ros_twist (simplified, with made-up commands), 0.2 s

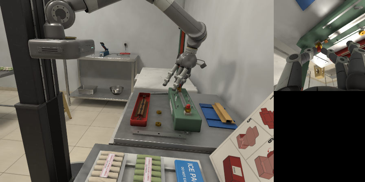R 646 153 113, -19 10 -98, -64 -77 5, 9, tips 0 -19 175, 30 95 176, 0 14 178, -30 98 175. Base. Camera 499 -794 366, -10 94 -32, 99 11 3

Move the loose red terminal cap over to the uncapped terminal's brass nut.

twist: {linear: {x: 0.003, y: -0.005, z: -0.006}, angular: {x: 0.00, y: 0.00, z: 0.00}}
gripper: {position: 0.000}
thumb: {thumb_x: 0.000, thumb_y: 0.046, thumb_z: -0.025}
index: {index_x: 0.000, index_y: 0.022, index_z: -0.011}
middle: {middle_x: 0.000, middle_y: -0.070, middle_z: -0.037}
ring: {ring_x: 0.000, ring_y: 0.009, ring_z: -0.004}
cmd_vel: {linear: {x: 0.000, y: 0.000}, angular: {z: 0.00}}
